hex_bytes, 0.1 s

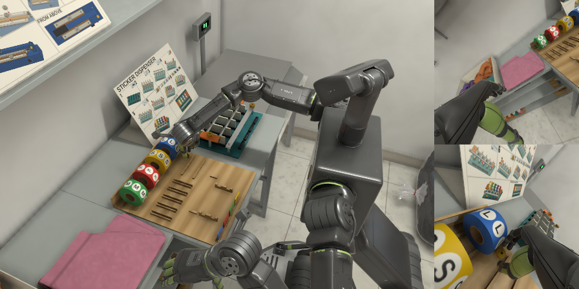R -123 972 998, 0 100 0, 6 0 100, 31, tips 15 24 125, 24 70 126, 6 70 125, -10 40 66, -21 39 60. L -49 773 377, 1 100 0, 95 -1 -31, 96, tips 15 12 123, 21 -106 124, 4 -106 125, -13 -107 122, -28 -104 102. Base. Camera 1792, 0 68 73, 100 0 0

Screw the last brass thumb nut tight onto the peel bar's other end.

8028077FF800800800ACD800800800800800800800800800800800800800800800800800800800800800000800800800800800800800800800800800800800800800800800800
